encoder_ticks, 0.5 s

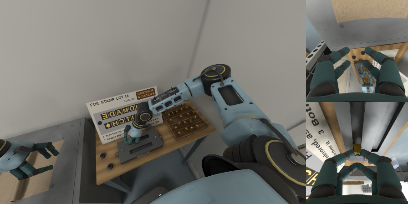R joints 95 41 -121 114 90 -36 -107, 407 -41 915, 4 47 -88, -100 8 0, 8, tips 19 -11 129, 19 14 131, -19 5 128, -19 -5 128. L joints 108 71 -114 111 -71 76 19, 420 264 1019, -8 -28 -96, 96 -27 0, 33, tips 19 25 131, 19 -24 131, -19 -24 131, -19 24 131. Torso joints 759. Base. Head -28 45. Camera 125 -38 1461, 62 -34 -71, -48 -88 0
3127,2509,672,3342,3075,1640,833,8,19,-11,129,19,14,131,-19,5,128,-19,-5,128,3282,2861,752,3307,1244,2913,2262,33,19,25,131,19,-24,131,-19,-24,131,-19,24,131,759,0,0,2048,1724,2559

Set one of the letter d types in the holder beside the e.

3106,2494,670,3321,3070,1650,822,0,19,8,120,20,-17,113,-19,-18,113,-19,18,113,3282,2861,752,3307,1244,2913,2261,33,19,24,131,19,-24,131,-19,-24,131,-19,24,131,759,0,0,2048,1724,2559
